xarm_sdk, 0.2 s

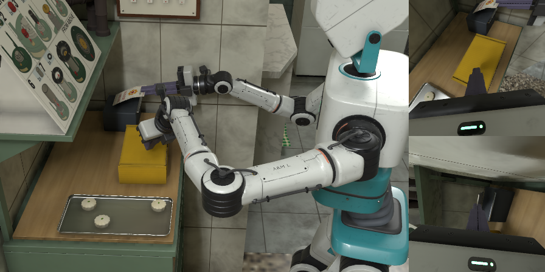R 718 -189 140, 96 24 -16, -15 -4 -99, 0. L 602 73 119, 46 -41 -79, -66 -75 0, 0. Base. Camera 133 1212 964, 22 -81 -55, -96 -28 3
right.set_servo_cartesian([717.6, -189.5, 140.2, -99.2, -0.1, -75.7])
right.set_gripper_position(1)
left.set_servo_cartesian([602.4, 72.6, 119.1, -180.0, -38.3, -41.4])
left.set_gripper_position(0)
base.move(0.0, 0.0, 0.0)

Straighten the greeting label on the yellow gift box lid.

right.set_servo_cartesian([701.5, -162.2, 139.2, -99.1, -0.1, -75.2])
right.set_gripper_position(0)
left.set_servo_cartesian([613.4, 67.8, 122.1, -180.0, -38.3, -41.4])
left.set_gripper_position(1)
base.move(0.1, 0.0, 0.0)
